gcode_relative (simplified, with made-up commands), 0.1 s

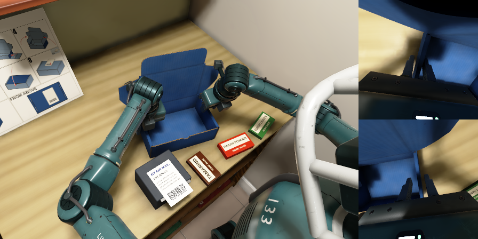R 492 -168 89, 31 -4 -95, -7 -100 2, 32. L 531 55 46, 11 0 -99, -13 -99 -2, 22. Base. Camera 113 269 758, 45 -39 -80, -50 -85 13

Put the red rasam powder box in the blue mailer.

T1 G91 G1 X-12.1 Y-3.7 Z3.2 A-0.6 B1.1 C6.7 S41.1
T2 G91 G1 X-2.8 Y0.3 Z8.0
